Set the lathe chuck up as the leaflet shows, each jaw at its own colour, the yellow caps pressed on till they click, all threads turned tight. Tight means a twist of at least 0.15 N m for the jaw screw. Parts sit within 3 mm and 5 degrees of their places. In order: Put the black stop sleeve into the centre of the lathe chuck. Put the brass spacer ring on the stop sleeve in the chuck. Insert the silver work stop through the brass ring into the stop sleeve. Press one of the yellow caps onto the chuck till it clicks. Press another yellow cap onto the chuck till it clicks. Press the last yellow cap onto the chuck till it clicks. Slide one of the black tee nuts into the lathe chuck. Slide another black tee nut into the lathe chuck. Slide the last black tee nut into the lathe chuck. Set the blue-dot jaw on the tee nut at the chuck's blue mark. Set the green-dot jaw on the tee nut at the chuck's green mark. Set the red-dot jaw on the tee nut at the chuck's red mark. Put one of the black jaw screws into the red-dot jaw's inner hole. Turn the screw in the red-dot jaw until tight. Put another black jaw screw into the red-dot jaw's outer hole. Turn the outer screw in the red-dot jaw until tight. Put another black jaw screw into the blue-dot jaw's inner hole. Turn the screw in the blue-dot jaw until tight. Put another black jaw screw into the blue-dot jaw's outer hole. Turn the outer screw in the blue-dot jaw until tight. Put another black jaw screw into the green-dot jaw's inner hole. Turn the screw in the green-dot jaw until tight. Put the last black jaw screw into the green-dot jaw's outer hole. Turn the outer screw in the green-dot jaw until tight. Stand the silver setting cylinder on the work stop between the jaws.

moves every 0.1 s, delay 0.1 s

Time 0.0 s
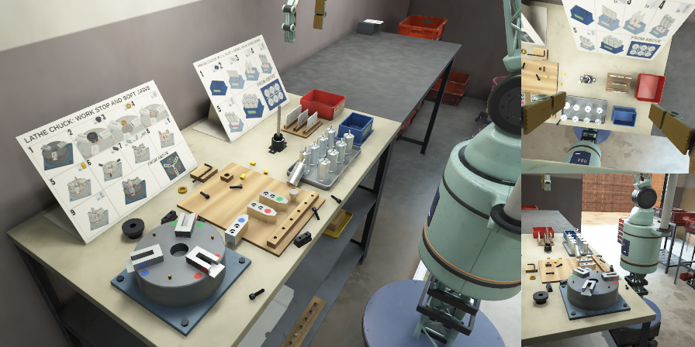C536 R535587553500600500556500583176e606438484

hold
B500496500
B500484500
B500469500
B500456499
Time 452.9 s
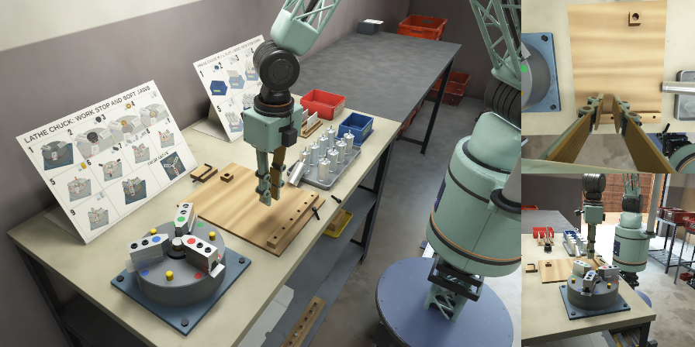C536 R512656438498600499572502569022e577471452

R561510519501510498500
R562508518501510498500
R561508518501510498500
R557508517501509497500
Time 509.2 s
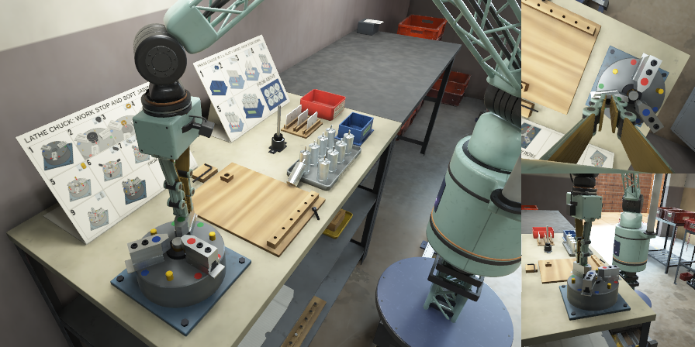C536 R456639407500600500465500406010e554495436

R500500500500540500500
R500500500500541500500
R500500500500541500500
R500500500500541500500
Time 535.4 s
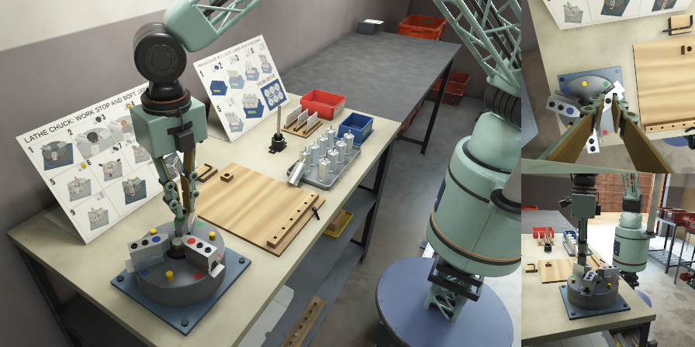C536 R456638407500600500567500574018e554495436

R500500500500458500500
R500500500500458500500
R500500500500459500500
R500500500500459500500
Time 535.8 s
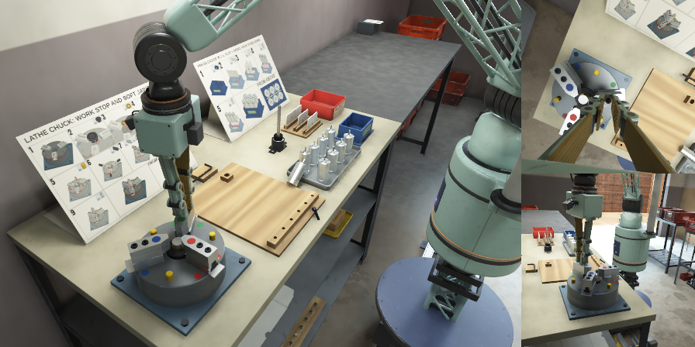C536 R456638407500600500512500599018e554495436

R500500500500458500500
R500500500500458500500
R500500500500458500500
R500500500500459500500
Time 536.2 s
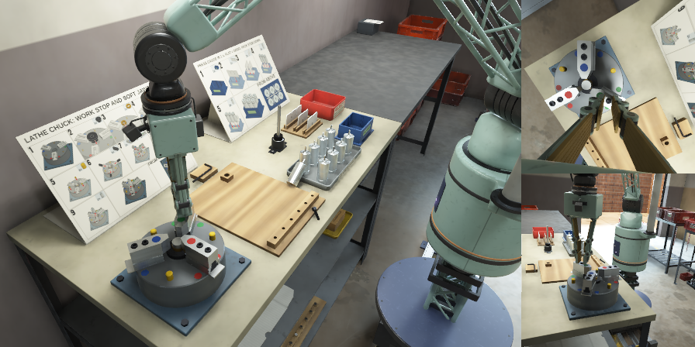C536 R456638407500600500452500588018e554495436

R500500500500459500500
R500500500500459500500
R500500500500458500500
R500500500500458500500
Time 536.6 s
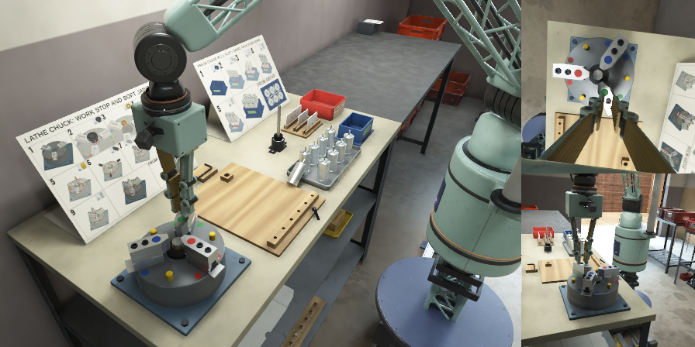C536 R456638407500600500411500545018e554495436

R500500500500458500500
R500500500500459500500
R500501500500468500500
R500503500500484500500
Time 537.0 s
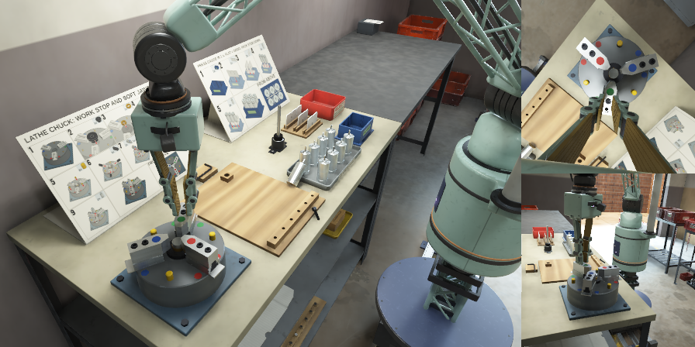C536 R456638407500600500401500490018e554495436

R500503500
hold
R500501500500501500491
R500501500500500500482
R500501500500500500500
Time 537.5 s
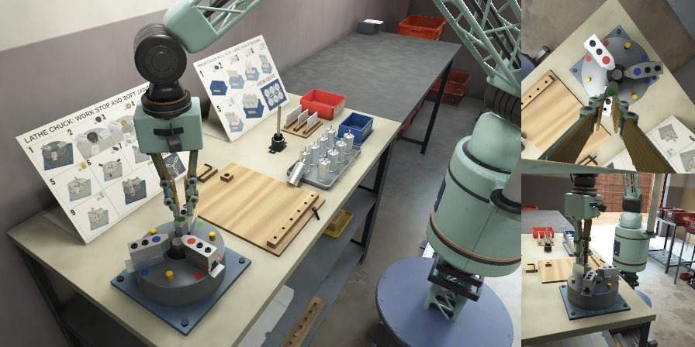C536 R456639407500600500401500486017e554495436

hold
hold
hold
hold
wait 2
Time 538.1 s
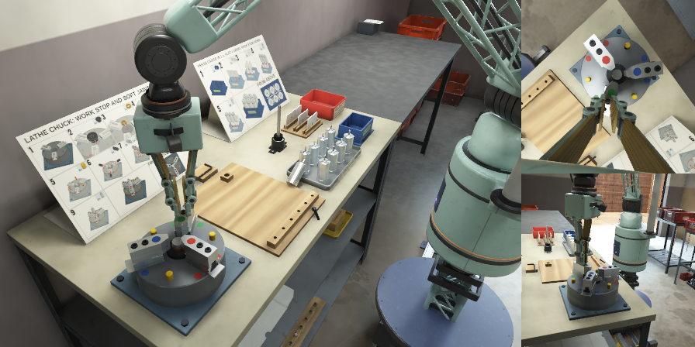C536 R456639407500600500401500486011e554495436

hold
R500501500500518500500
R500501500500535500500
R500503500500542501500
R500502500500542500500
